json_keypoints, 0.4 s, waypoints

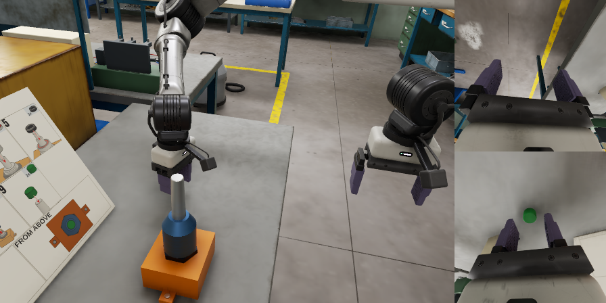R 385 -450 846, 0 0 -100, 97 -26 0, 49. L 447 -35 968, 0 0 -100, 0 -100 0, 94. Camera 960 -215 1319, -83 -17 -53, -23 97 4
{"right": {"points": [384.5, -450.7, 966.0, 351.9, -441.4, 845.9, 418.0, -459.3, 846.1]}, "left": {"points": [447.4, -34.9, 1088.2, 447.4, -91.9, 968.2, 447.4, 22.1, 968.1]}}

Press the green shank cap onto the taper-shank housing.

{"right": {"points": [383.8, -450.8, 945.0, 350.8, -441.4, 824.9, 417.7, -459.5, 825.1]}}
